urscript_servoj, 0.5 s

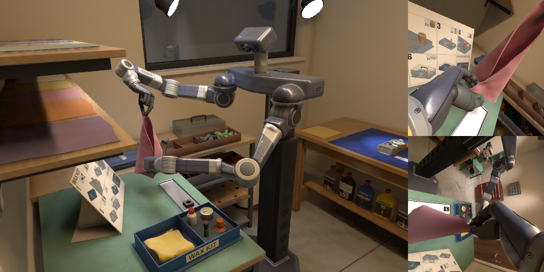R joints 44 98 -62 53 130 -114 -117, 518 -235 1218, 31 36 -88, -75 67 1, 0, tips 15 41 125, 24 50 125, 7 49 126, -10 43 56, -22 42 51. L joints 8 57 -64 56 111 -53 4, 509 -162 999, -58 -69 -43, -78 63 5, 28, tips 15 -25 125, 24 -68 126, 7 -68 125, -10 -40 66, -22 -39 60. Torso joints 617. Base. Camera 955 988 1576, -49 -80 -35, -85 53 -3
servoj([0.7677, 1.7122, -1.0876, 0.9200, 2.2666, -1.9900, -2.0361]) # right
rq_move(255) # right
set_thumb([0.015, 0.041, 0.125]) # right
set_index([0.024, 0.050, 0.125]) # right
set_middle([0.007, 0.049, 0.126]) # right
set_ring([-0.010, 0.043, 0.056]) # right
set_little([-0.022, 0.042, 0.051]) # right
servoj([0.1443, 0.9976, -1.1189, 0.9836, 1.9412, -0.9256, 0.0692]) # left
rq_move(180) # left
set_thumb([0.015, -0.025, 0.125]) # left
set_index([0.024, -0.068, 0.126]) # left
set_middle([0.007, -0.068, 0.125]) # left
set_ring([-0.010, -0.040, 0.066]) # left
set_little([-0.022, -0.039, 0.060]) # left
set_torso([0.617])
set_base([0.000, 0.000, 0.0000])

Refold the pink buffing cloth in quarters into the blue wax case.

set_thumb([0.016, 0.057, 0.119]) # right
set_index([0.022, 0.043, 0.123]) # right
set_middle([0.005, 0.040, 0.121]) # right
servoj([0.1456, 0.9975, -1.1191, 0.9852, 1.9405, -0.9254, 0.0698]) # left
rq_move(210) # left
set_thumb([0.015, -0.031, 0.125]) # left
set_index([0.024, -0.062, 0.126]) # left
set_middle([0.007, -0.063, 0.125]) # left
set_little([-0.021, -0.039, 0.060]) # left
set_base([0.000, 0.000, 0.0002])
